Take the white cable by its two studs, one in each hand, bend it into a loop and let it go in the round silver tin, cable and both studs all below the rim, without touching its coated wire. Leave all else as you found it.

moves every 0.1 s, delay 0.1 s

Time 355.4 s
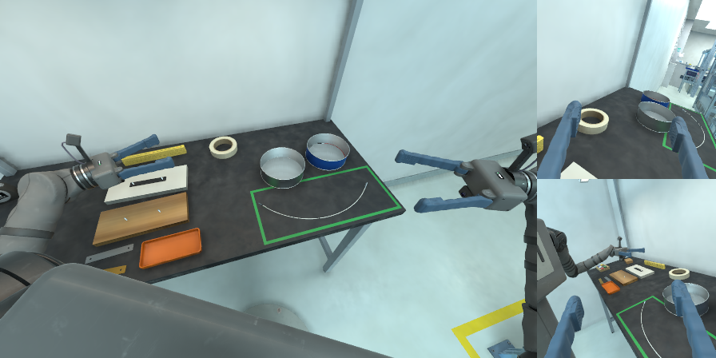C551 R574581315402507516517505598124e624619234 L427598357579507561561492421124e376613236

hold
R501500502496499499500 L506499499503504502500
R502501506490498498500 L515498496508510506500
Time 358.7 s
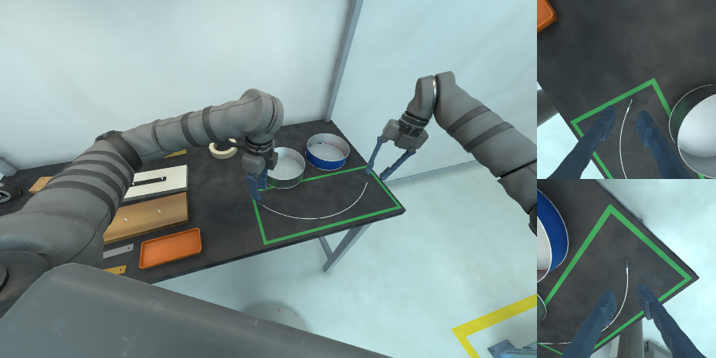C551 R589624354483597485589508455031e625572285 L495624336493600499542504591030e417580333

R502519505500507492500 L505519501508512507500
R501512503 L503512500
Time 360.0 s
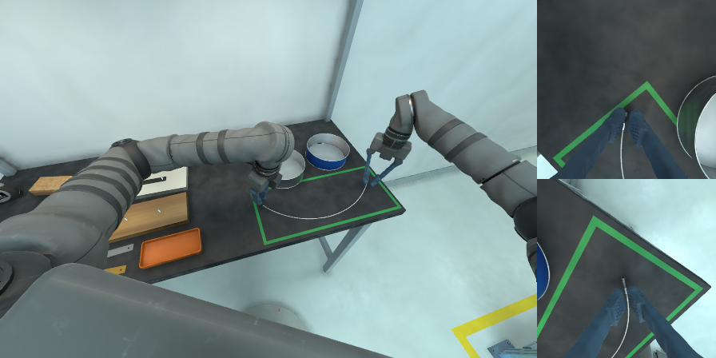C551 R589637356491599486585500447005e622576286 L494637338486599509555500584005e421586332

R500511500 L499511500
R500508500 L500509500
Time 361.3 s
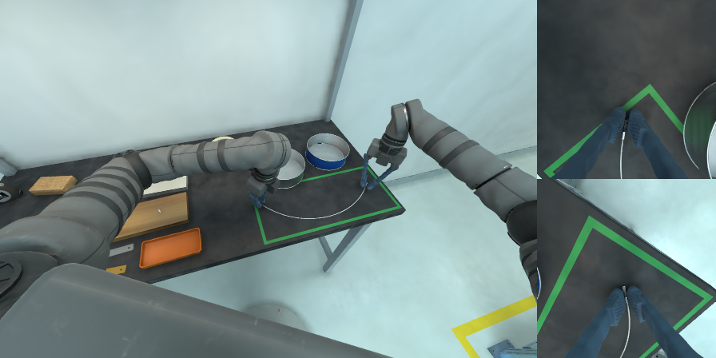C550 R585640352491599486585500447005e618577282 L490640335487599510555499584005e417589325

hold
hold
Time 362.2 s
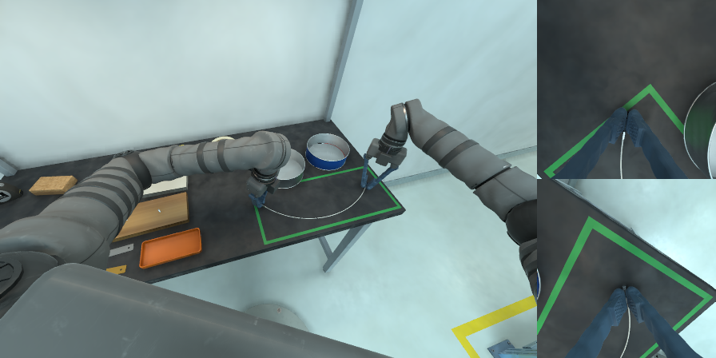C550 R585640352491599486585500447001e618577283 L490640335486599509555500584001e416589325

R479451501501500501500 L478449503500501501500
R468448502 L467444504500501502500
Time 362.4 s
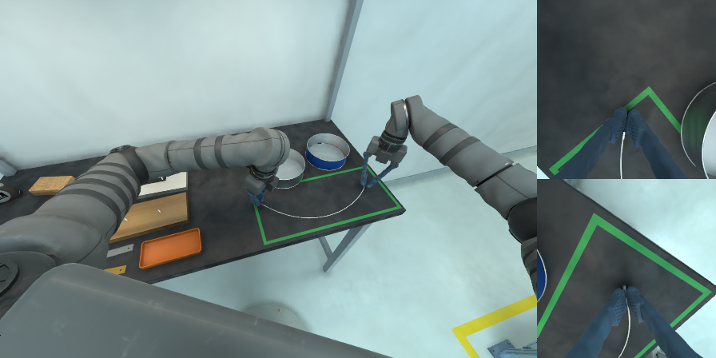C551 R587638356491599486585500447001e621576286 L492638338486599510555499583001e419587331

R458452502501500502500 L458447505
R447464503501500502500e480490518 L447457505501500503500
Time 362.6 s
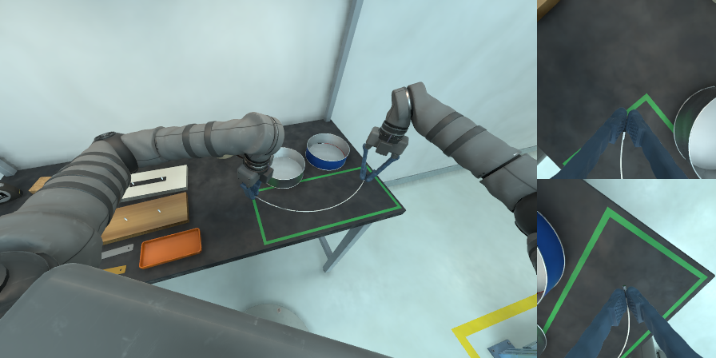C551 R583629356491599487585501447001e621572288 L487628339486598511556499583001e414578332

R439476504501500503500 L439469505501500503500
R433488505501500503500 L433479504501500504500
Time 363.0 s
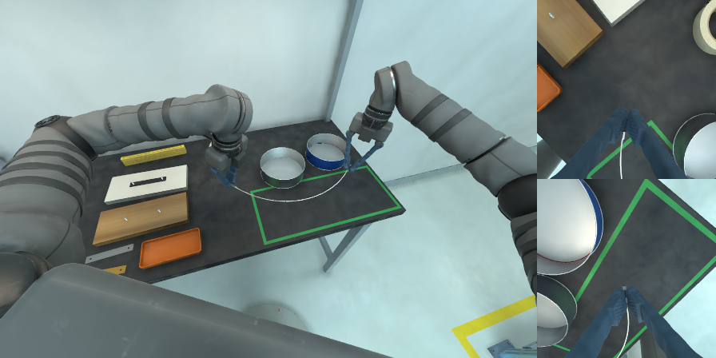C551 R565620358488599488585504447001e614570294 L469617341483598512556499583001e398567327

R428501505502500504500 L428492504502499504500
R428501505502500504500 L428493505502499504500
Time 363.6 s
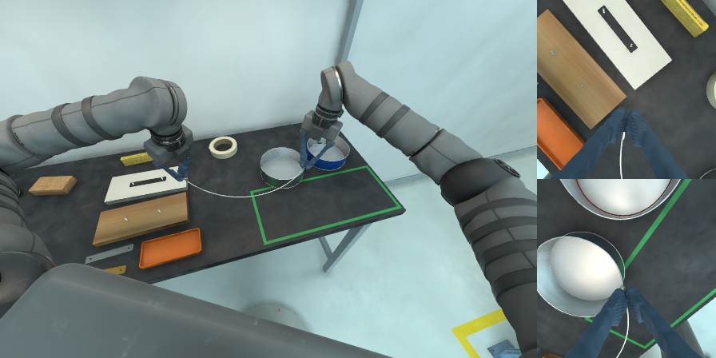C551 R530620360483598490584510447001e594572304 L434613343478596514556500583001e372562304

R446508504502500503500 L446501503502500503500
R462512503 L462507502
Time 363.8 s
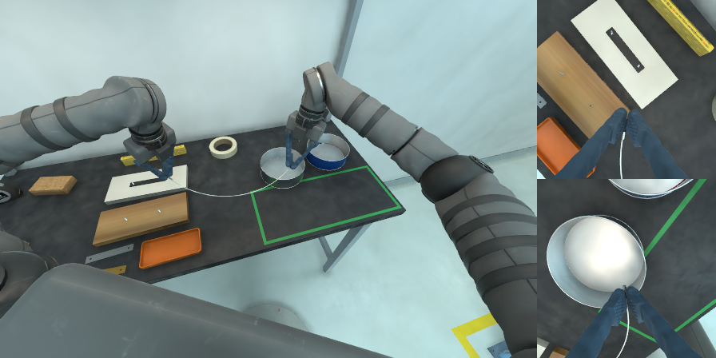C551 R519621361482598491584511447001e586573307 L424612344476596515556501583001e366560295

R475514502 L476510502
R487511501501500501500e492504501 L487509501
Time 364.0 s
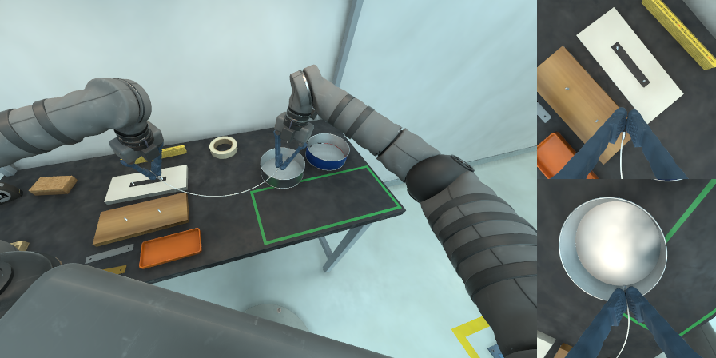C551 R511622361480598492584513447001e581574308 L416613344475596516556501583001e362558289

hold
hold
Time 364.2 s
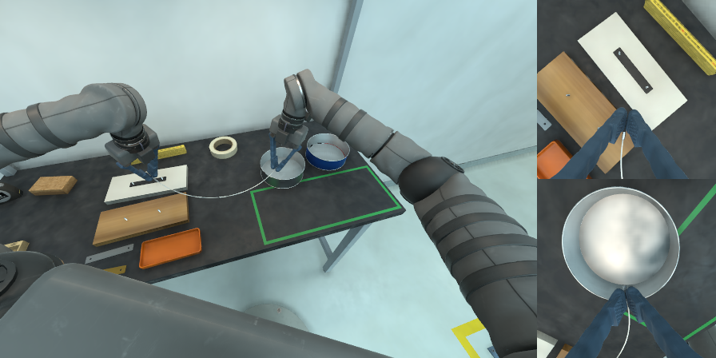C551 R508625362480598492584513448001e579576308 L413614345475595516556501583001e361557287

hold
hold
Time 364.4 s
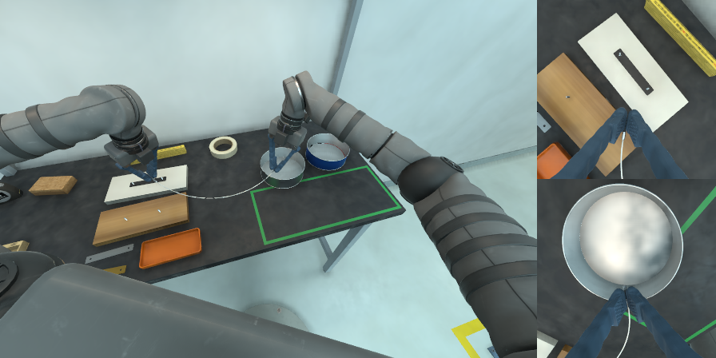C551 R508625362479598493584514448001e579575308 L413615345475595517556500583001e361557286

R500504500 L500504500
R500508500 L501508500
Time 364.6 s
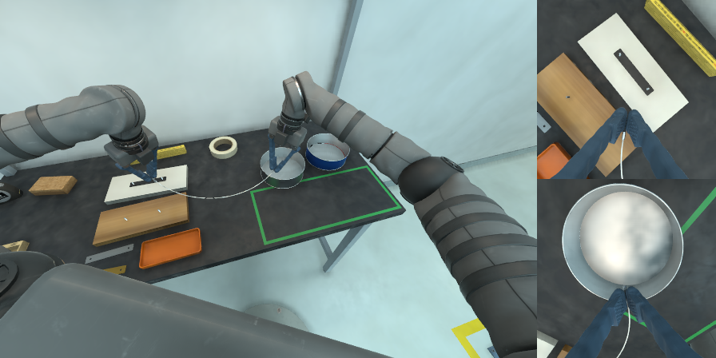C551 R508625362479598493584514448001e579575308 L413615345475595517556500583001e361557286

R500510500 L501510500
R500509500500500500514 L501509500
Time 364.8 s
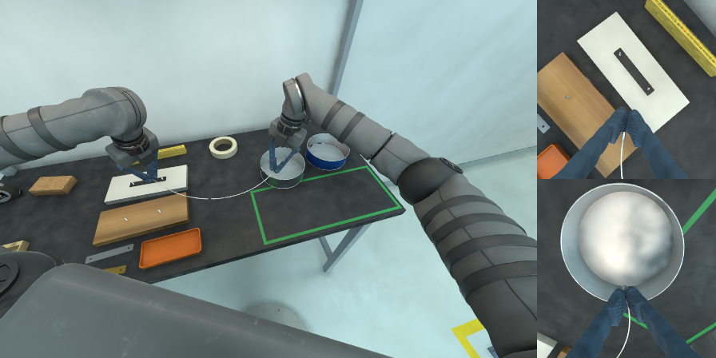C551 R508626362479598493584514448001e579576308 L413616345475595517556501583001e361557286

L500506500
hold
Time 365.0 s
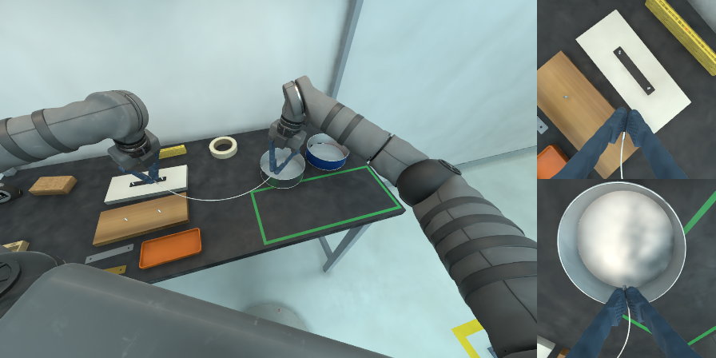C551 R508628362479598493584514448002e579577307 L413618345474595517556501583001e361558286

R500501501
hold
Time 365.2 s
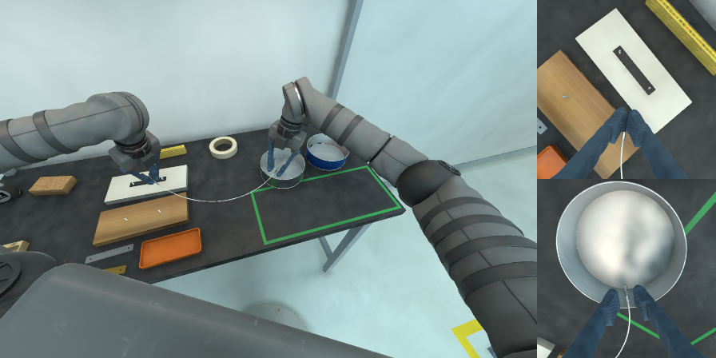C551 R508628362479598493584514448020e579577307 L413618345475595517556500583001e361558286

hold
hold
R501502501494499502500
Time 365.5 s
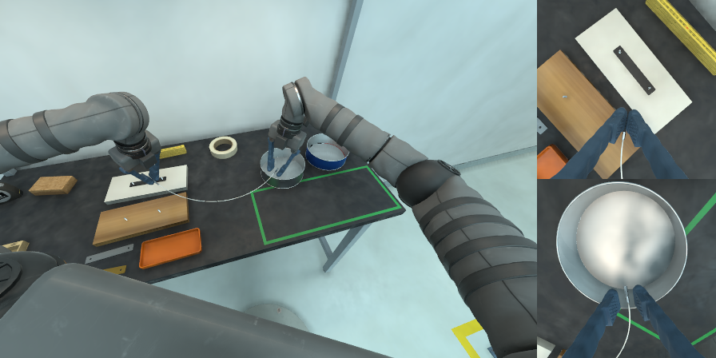C551 R508628362479598493584514448020e579577307 L413618344475595517556500583001e361558286

R502504503488498505500
R502505505482497507500
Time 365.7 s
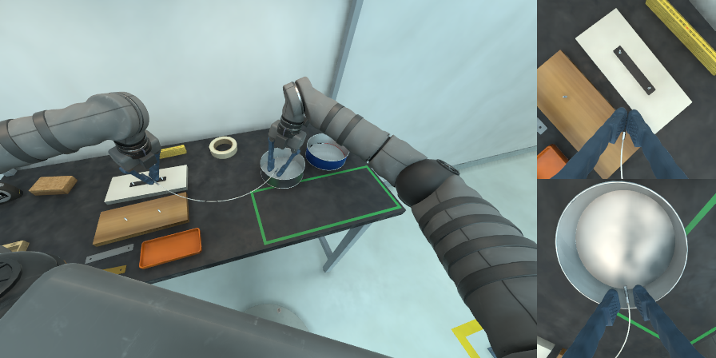C551 R508629362479597490584513448020e579577308 L413618345475595517556500583001e361558286

R502505505481497508480
R501503503487498506500
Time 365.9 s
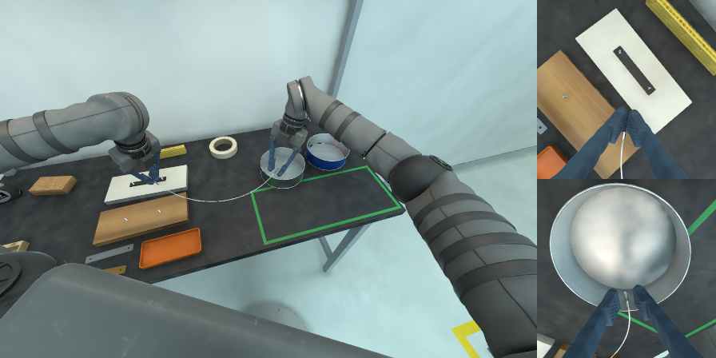C551 R508630363475594479585511448020e575575308 L413618345474595517556501583001e361558286

R500501501493499504500
R500500500
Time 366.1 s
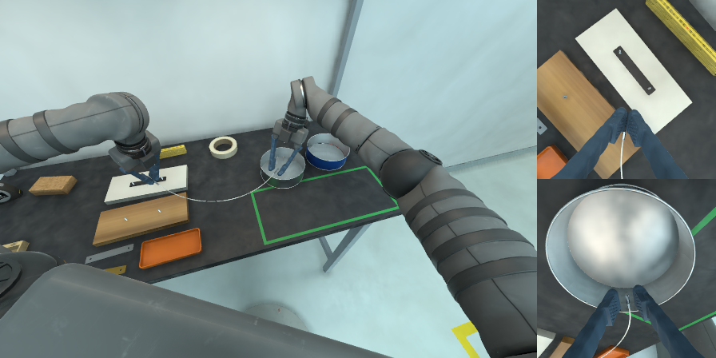C551 R509630363472592471585510448013e570573310 L413618344475595517556500583001e361558286

hold
hold
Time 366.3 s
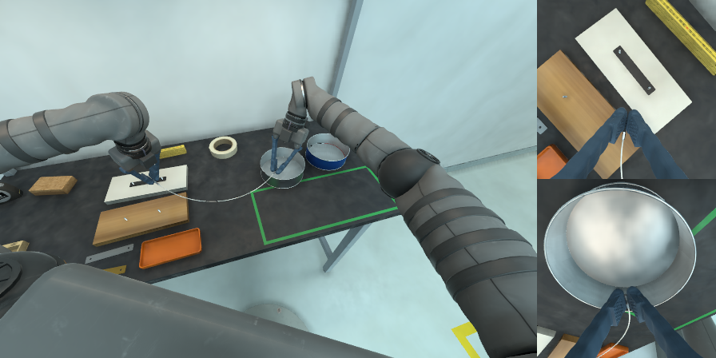C551 R509630363471591470585510448003e568573310 L413618345475595517556500583001e361558286

hold
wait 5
R501493500 L501492500
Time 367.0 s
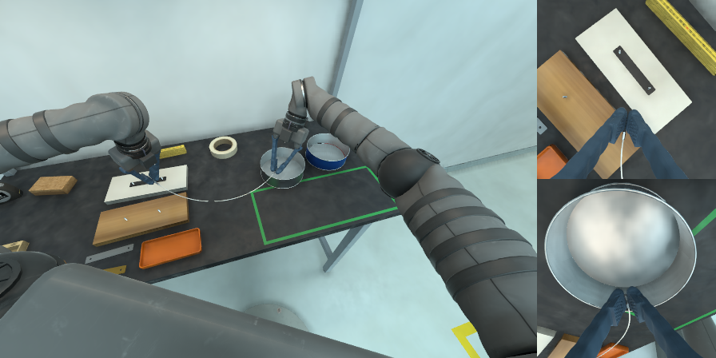C551 R509630363471591470585510448003e568573310 L413618345475595517556500583001e361558286

R505485499 L505485501
R522478498499502499500 L520481504500502499500
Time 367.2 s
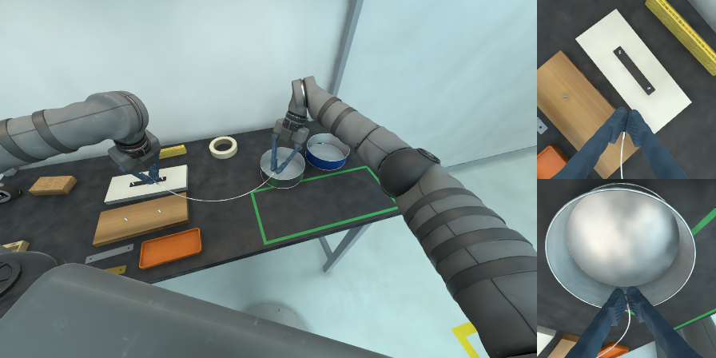C551 R509629363471591470585510448003e568572310 L413617345475595517556500583001e361558286

R541477496498504499500 L537482508499504498500e519515535
R557482494497505498500 L553489511499505498500
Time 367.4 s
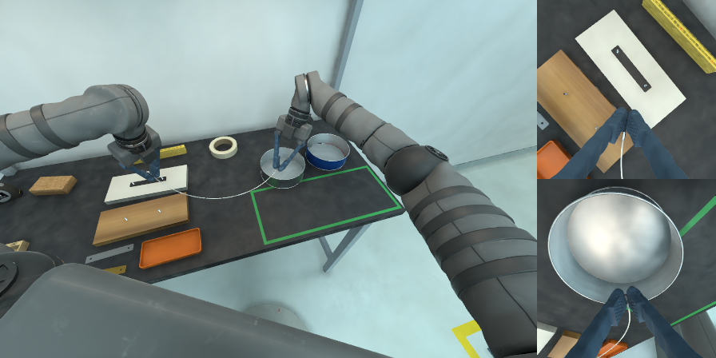C551 R512625363471591471584510447003e571571310 L416614345476595517557500582001e362558288

R565488493497506498500 L561496513499506498500
R568493492497506498500 L565502514499506498500
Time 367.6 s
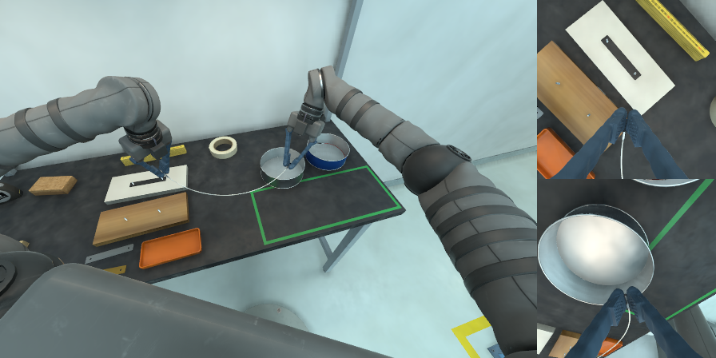C551 R522623362471591470583508445003e579570309 L425612347477596517559500581001e366561295

R569496492497506498500e550499484 L566505514499506497500
R570497491498506497500e548499482 L567505513499507497500
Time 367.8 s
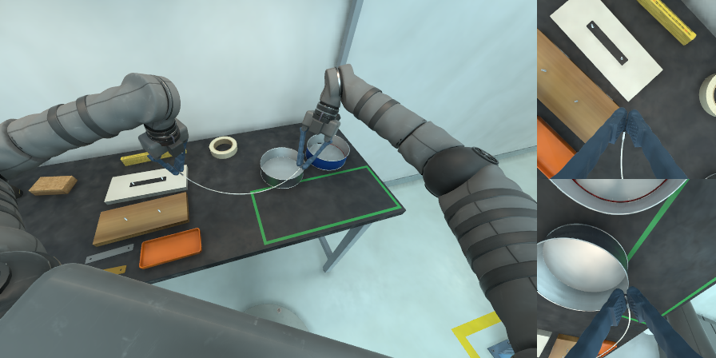C551 R533621361471591470581506441003e588569307 L436613349479596517562500579001e372564304

R569498491498506497500 L568506513499507497500
R570497491499506497500 L568506513499507497500
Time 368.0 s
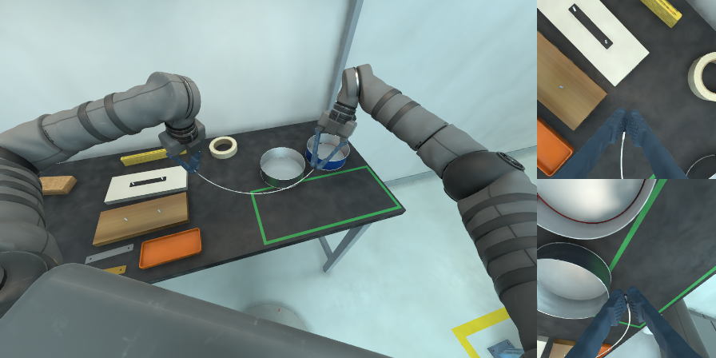C551 R544621360471591470579505439003e596569304 L446614352481597517565499576001e379567312

R570497491498506497500 L569506513499507497500
R570497491499506497500 L569506514500506497500
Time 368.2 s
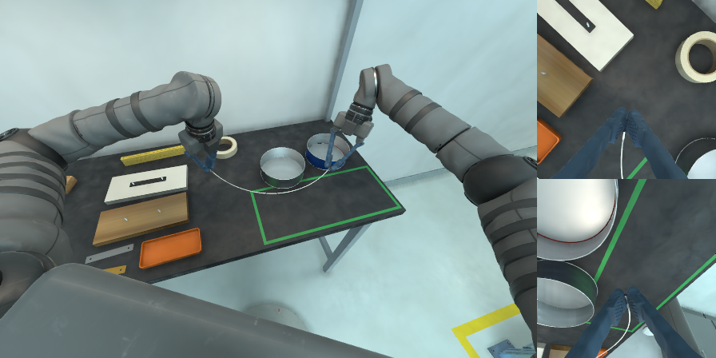C551 R556621358472591471577503436003e603568301 L458615354483597517568499574001e388568319

R569498491499506497500 L569506514500507496500
R569498492499507497500 L569506514500507496500
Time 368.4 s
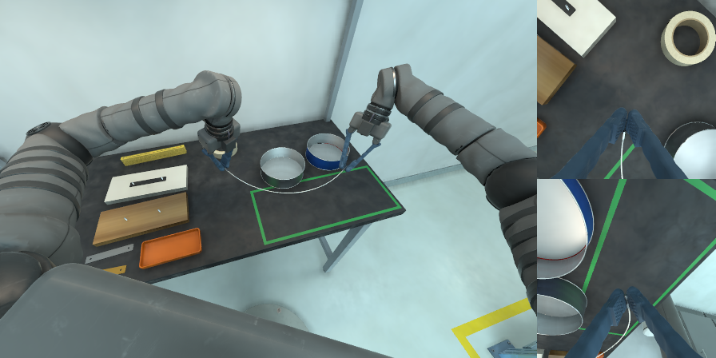C551 R567620357472592471574502433003e610567298 L469616356485597517570499571001e397569326

R569497492499507497500 L569506514500507496500
R568496491498507497500 L569506514500507497500
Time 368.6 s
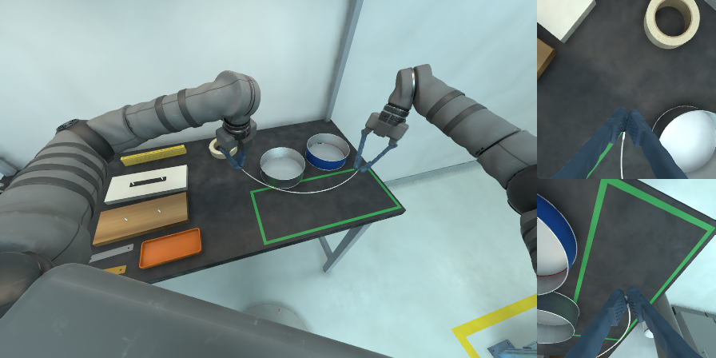C551 R578620356472592472572500430003e616565294 L480617358487598517573498569001e406571330

R568497491499506497500 L570507513500507497500
R567497491499506497500e519491484 L570507513500507497500
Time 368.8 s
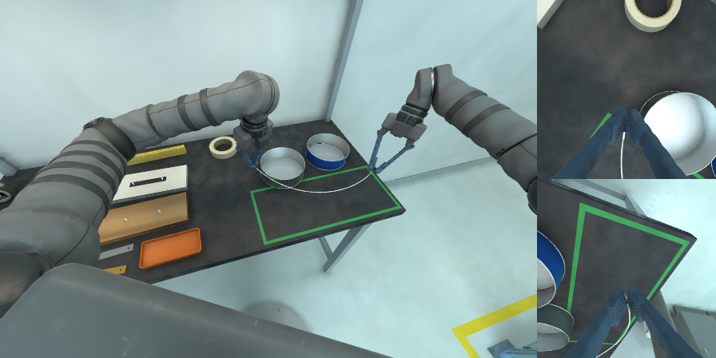C551 R589619354472592472569498427003e620563291 L491618361489598517575497566001e416572334

R566498492499506497500 L568508513500506496500
R558502492499506497500 L560510512500506496500
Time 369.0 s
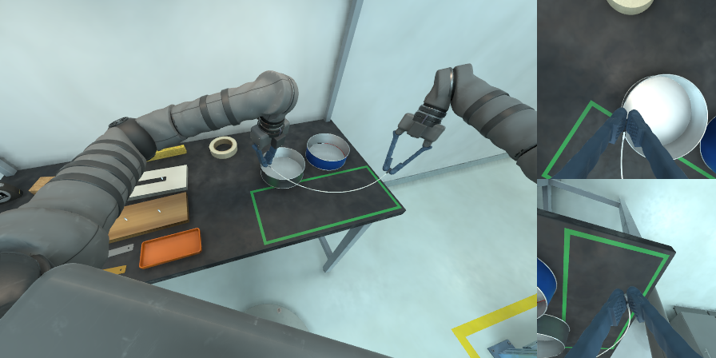C551 R600619353473592473566497425003e624561288 L503619363491598517578496563001e426574337

R549505494499505497500 L550513510500505497500
R535509495 L536515507
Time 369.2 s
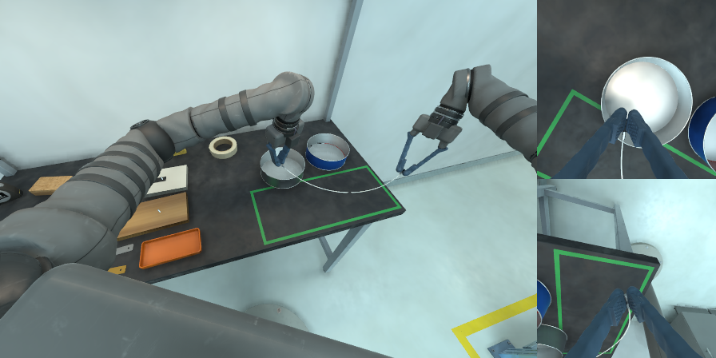C551 R610619352473592473564496423003e626560286 L512620365493598516579495561001e436576338

R522512497500502498500 L523516505500502498500e522520495
R511510499 L512512503
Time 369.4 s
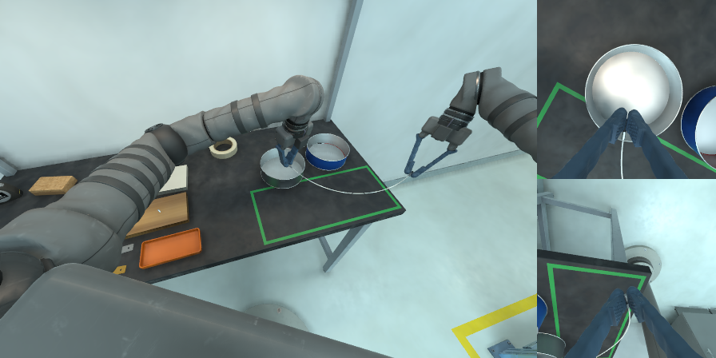C551 R615621351473593473562495422003e627560285 L518623366494598516580495559001e442578337

hold
R502502500
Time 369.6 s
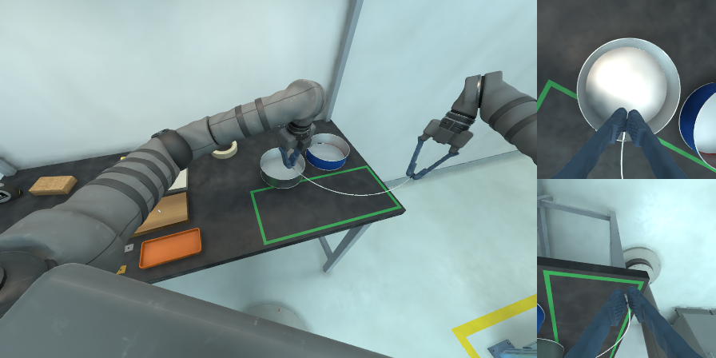C551 R617622351474593473562495422003e627561285 L520625366495599516581494559001e445581337

hold
hold
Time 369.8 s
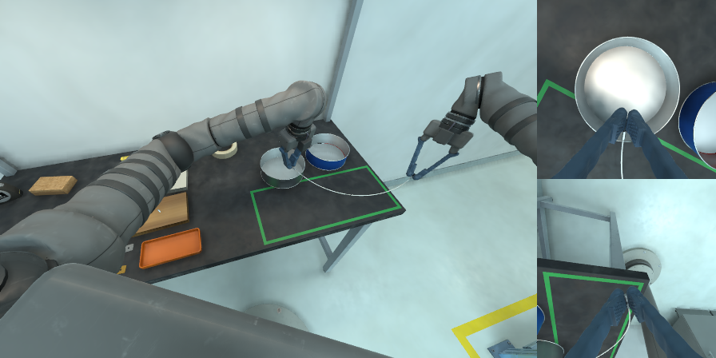C551 R617623351474593473562495421003e627561285 L520625366496599517581494559001e445582336

hold
R499504500 L500504500
R499507500 L500508500
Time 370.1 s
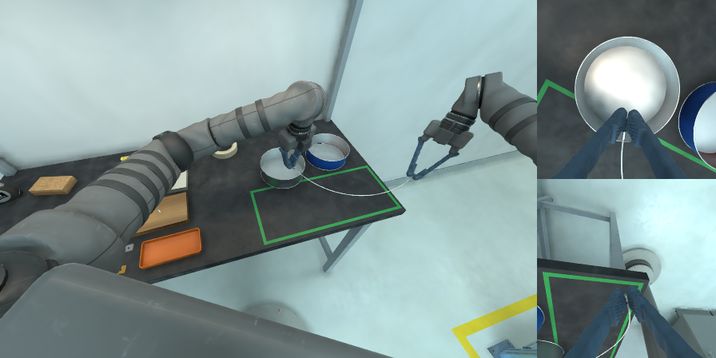C551 R617623350474593473562495422003e627561285 L520625366496599517581494559001e445583336

R499509500 L500510500500501501500
R499508500 L499509500501501501514
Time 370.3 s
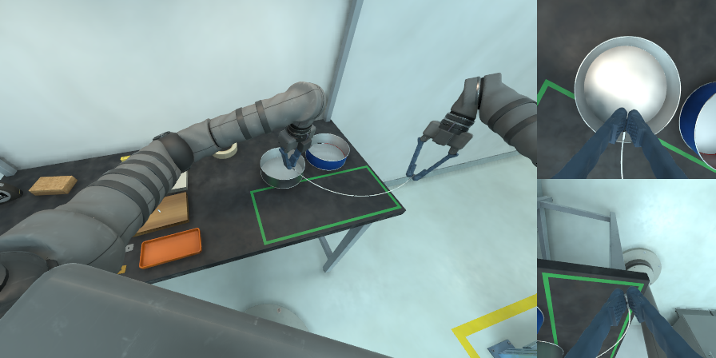C551 R617624350474593473562495422003e627561285 L520626366496599517581494559001e445583336

hold
R500503501
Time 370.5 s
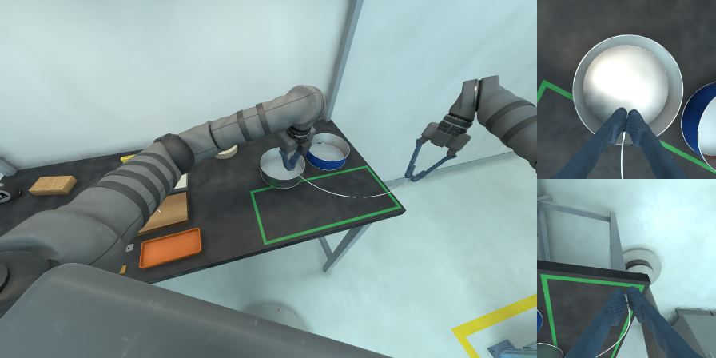C551 R617625350474593473562495422003e627562285 L520628366495598517581494558001e445584336

hold
hold
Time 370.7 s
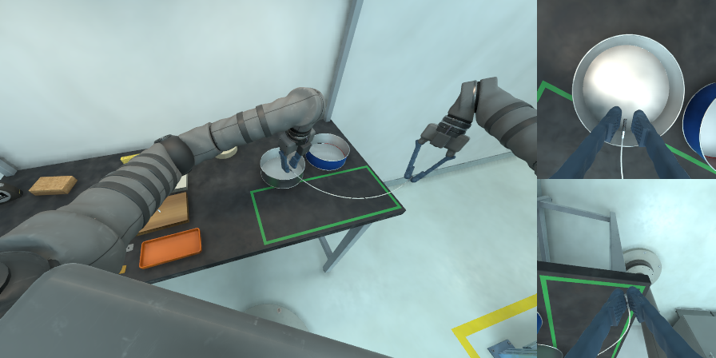C551 R617626351474593473562495422003e627563285 L520628366495598517581494558020e445585335

R500500500
L501500500501499500500
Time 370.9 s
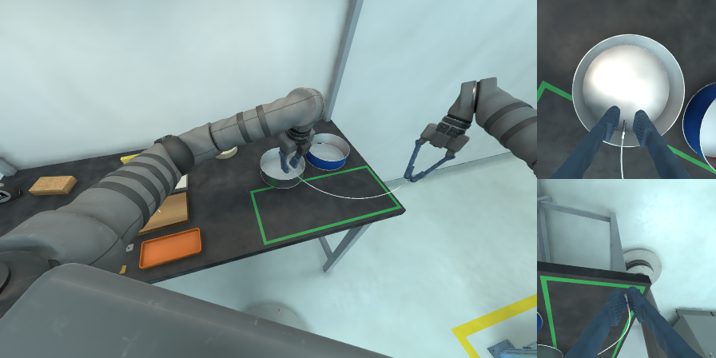C551 R617626351474593473562495422003e627563285 L520628366495598517581494558020e445585335

L502502499507499500500
L503504498514498501500
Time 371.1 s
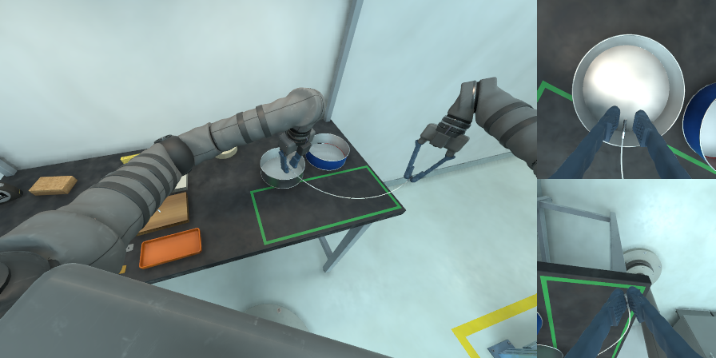C551 R617626351474593473562495422003e627563285 L520628366495598518581494558020e445585335

L503505496520498501500
L504505496522498501480
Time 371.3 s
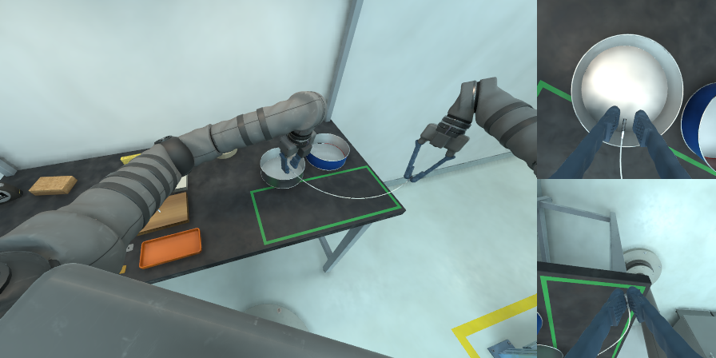C551 R617626351474593473562495422003e627563285 L521629366494597524581491558020e445586335

R500500500499500500500 L503503497516498500500
L502501498509499500500e502507497
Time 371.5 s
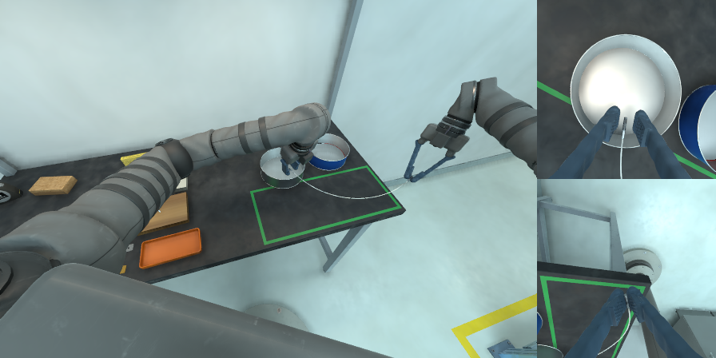C551 R617626351474593473562495421003e627563285 L521630366493593535580484558020e444587334

hold
hold
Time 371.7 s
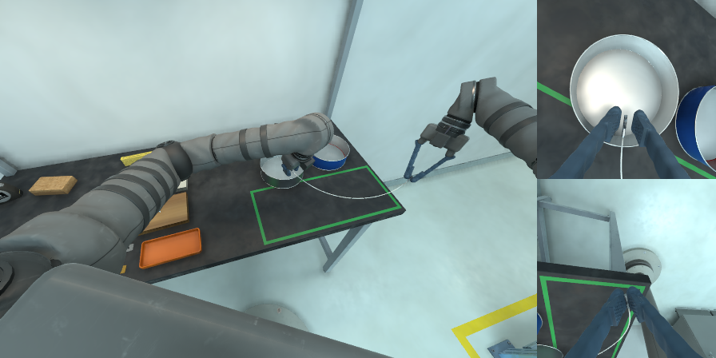C551 R617626351474593473562494422003e626562285 L522630365493591542579480557006e444588334

hold
hold
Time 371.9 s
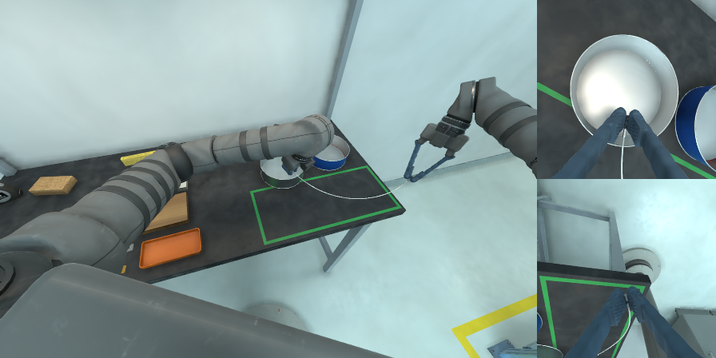C551 R617626351474593473562494422003e626562285 L522630365493590542580479557003e445589334

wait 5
R498493502500495500500 L503493498
R494485505500488500500 L506484494
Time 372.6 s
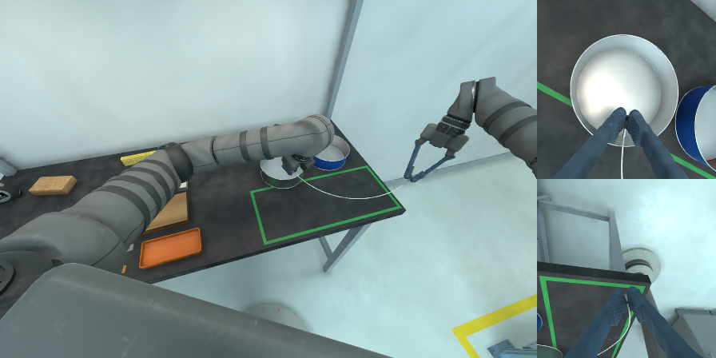C551 R617626351474593473562494422003e626562285 L522630365493590542580479557003e445589334

R487477509500476499500 L510474489500501499500
R480474511500466499500 L513469485499503499500
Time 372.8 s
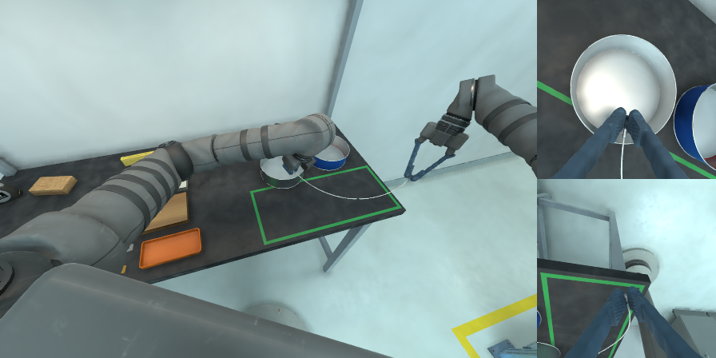C551 R617624351475593471565494425003e625561287 L522628364493590542579479557003e445587334

R474479513499460498500 L514474481499505499500e509471509
R470487513499457498500 L514481479499507500500e507473508
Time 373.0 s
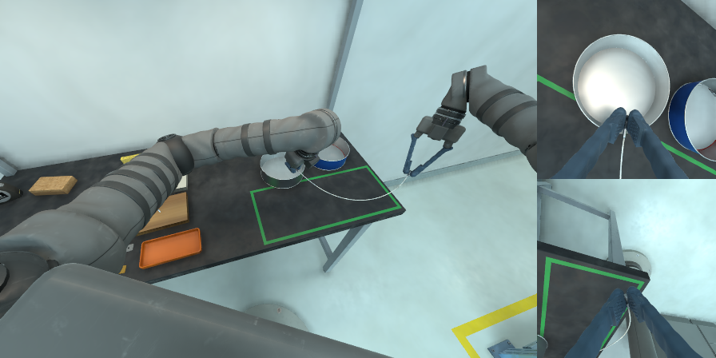C551 R614620353481593468577494437003e621557290 L524623362494590543580479556003e447583336

R466495515499456499500 L511489480499509500500e503483505
R462500517499456499500 L508493483499511500500
